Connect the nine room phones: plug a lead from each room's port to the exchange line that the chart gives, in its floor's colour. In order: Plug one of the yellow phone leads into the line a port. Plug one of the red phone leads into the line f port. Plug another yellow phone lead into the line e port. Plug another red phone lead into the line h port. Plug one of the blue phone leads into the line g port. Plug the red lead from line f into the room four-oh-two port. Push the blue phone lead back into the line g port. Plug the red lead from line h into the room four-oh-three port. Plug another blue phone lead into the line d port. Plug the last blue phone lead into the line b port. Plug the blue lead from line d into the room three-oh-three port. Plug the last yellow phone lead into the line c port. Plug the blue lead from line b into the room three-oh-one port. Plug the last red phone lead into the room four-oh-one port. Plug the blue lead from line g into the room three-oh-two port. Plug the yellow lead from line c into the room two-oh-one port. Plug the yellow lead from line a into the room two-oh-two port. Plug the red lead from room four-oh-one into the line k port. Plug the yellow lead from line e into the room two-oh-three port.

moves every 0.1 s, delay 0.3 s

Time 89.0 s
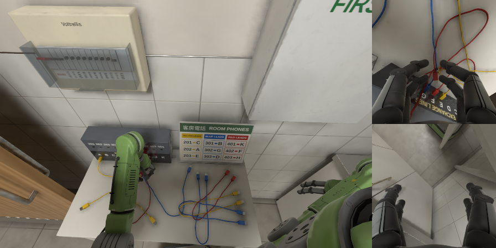C549 R631670296500600500428500570126t518426647i518574647m482574647r482426647e567631259 L448681330500600501416500446021t518519647i518482647m482481647r482519647e446641256

L499499499
hold
hold
hold
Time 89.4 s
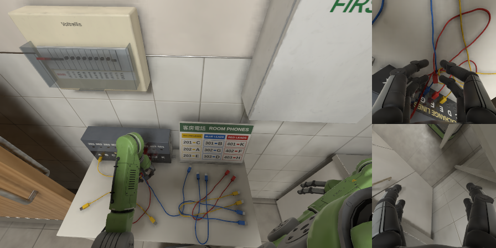C549 R631670296500600500428500570126t518426647i518574647m482574647r482426647e567631259 L447682330500600500416500446021t518519647i518482647m482481647r482519647e446641256

hold
L499504499500498499500e500508503
L499510500500496499500e500509502
L499516501500495500500
L499517502500496500500
L499517500
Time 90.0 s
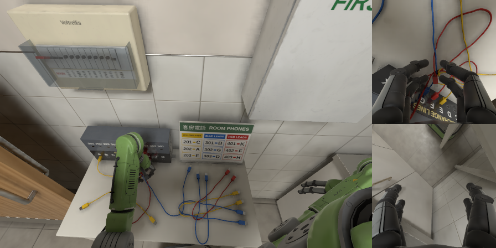C549 R631668296500600500428500570126t518426647i518574647m482574647r482426647e567629259 L447683331500600500418500443021t518519647i518482647m482481647r482519647e446642257

L499513499501499500500
L499509499
L499506499t500497500i500503500m500503500r500497500
L499503499500500500500t500495500i500505500m500505500r500495500
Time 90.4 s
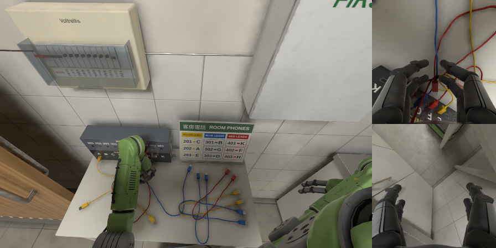C549 R631668296500600500428500570126t518426647i518574647m482574647r482426647e567629259 L447690331500600500420500440021t518519647i518482647m482481647r482519647e446643256

Lt500495500i500505500m500505500r500495500
Lt500495500i500505500m500505500r500495500
Lt500495500i500505500m500505500r500495500
Lt500495500i500505500m500505500r500495500
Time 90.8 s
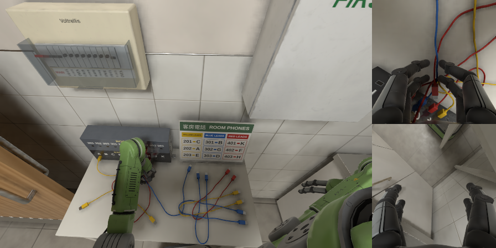C549 R631668296500600500428500570126t518426647i518574647m482574647r482426647e567629259 L447692331500600500420500440013t518514647i518486647m482485647r482515647e446644256

Lt500495500i500505500m500505500r500494500
Lt500495500i500505500m500506500r500494500
Lt500495500i500505500m500506500r500493500
Lt500494500i500506500m500507499r500492499
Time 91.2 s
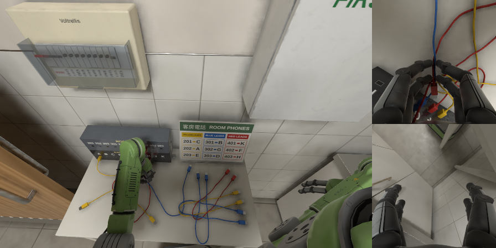C549 R631668296500600500428500570126t518426647i518574647m482574647r482426647e567629259 L447691331500600500420500440001t518508647i518491647m482490647r482511647e446644256

Lt500494499i500507499m500508498r500491498
Lt500494497i500509496m500510495r500489495
Lt500484491i500524487m500525487r500475486
Lt500474483i500537474m500539474r500461473
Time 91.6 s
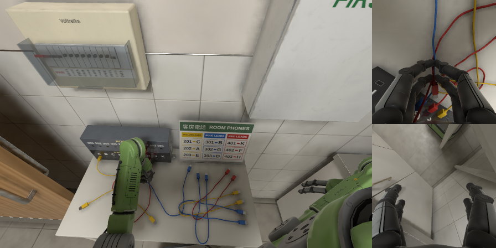C549 R631668296500600500428500570126t518426647i518574647m482574647r482426647e567629259 L447691331500600500420500440000t518505648i518493649m482491649r482508649e446644256

Lt500467477i500545464m500547463r500453463
Li500545464m500547463r500453463
hold
hold
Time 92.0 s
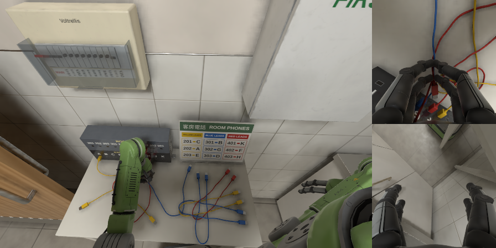C549 R631668296500600500428500570126t518426647i518574647m482574647r482426647e567629259 L447691331500600500420500440000t518503647i518494648m482493648r482507648e446644256

hold
hold
hold
hold
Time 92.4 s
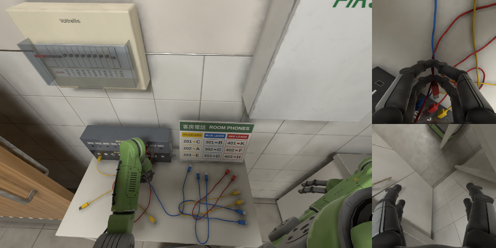C549 R631668296500600500428500570126t518426647i518574647m482574647r482426647e567629259 L447691331500600500420500440000t518503646i518494648m482493648r482506648e446644256

hold
hold
hold
hold
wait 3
